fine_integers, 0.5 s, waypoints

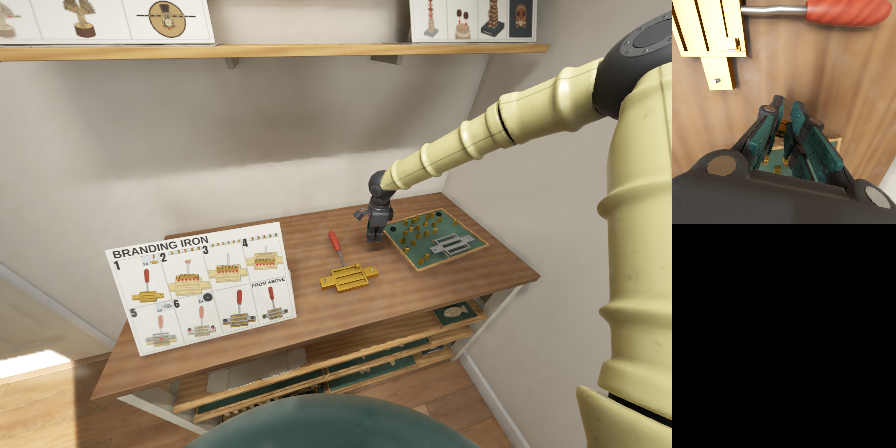R 759 -89 96, 9 1 -100, 99 7 9, 12. Base. Camera 135 7 665, 77 6 -64, 7 -100 0
75856,-8926,9566,20987,22468,1054,1200,0,0,0

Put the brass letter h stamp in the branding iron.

66434,-507,8979,17354,24926,2166,0,-11,0,-4
